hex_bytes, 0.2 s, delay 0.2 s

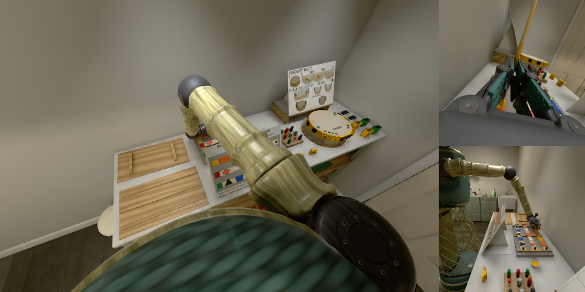R 40 691 801, 92 -8 38, 38 0 -92, 7. Base. Head -27 50. Camera 819, 0 76 65, 100 0 0

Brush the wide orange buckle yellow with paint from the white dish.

7FF728802800800800FFD800800800800800
